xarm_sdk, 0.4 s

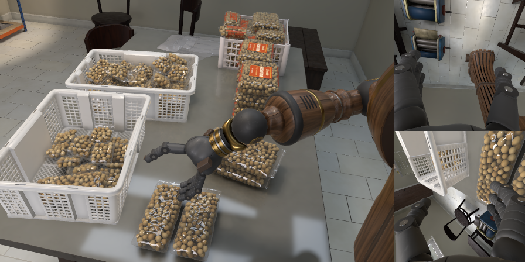R 504 -348 176, 74 11 -66, -66 -4 -75, 106, tips 0 -62 145, 23 61 147, 0 61 147, -23 61 146. L 434 370 347, 0 0 -100, 0 -100 0, 126, tips 0 76 145, 23 -74 147, 0 -74 147, -23 -74 147. Camera 340 223 728, 14 -80 -58, -98 -20 4
right.set_servo_cartesian([504.2, -348.5, 176.3, -131.6, 2.7, -83.7])
right.set_gripper_position(714)
right.move_thumb(0.0, -62.5, 144.7)
right.move_index(23.0, 60.5, 146.7)
right.move_middle(0.0, 61.1, 146.5)
right.move_ring(-23.0, 60.5, 146.4)
left.set_servo_cartesian([434.4, 370.5, 346.9, 179.9, 0.0, 0.0])
left.set_gripper_position(850)
left.move_thumb(0.0, 75.7, 144.9)
left.move_index(23.0, -74.1, 146.5)
left.move_middle(0.0, -74.1, 146.5)
left.move_ring(-23.0, -74.1, 146.5)

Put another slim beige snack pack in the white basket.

right.set_servo_cartesian([473.5, -344.9, 149.4, -147.6, 8.4, -87.2])
right.set_gripper_position(717)
right.move_thumb(0.0, -62.8, 144.6)
right.move_index(23.0, 60.5, 146.4)
right.move_middle(0.0, 61.5, 146.3)
right.move_ring(-23.0, 60.9, 146.3)
left.set_servo_cartesian([434.9, 369.8, 346.6, 179.9, 0.0, 0.0])
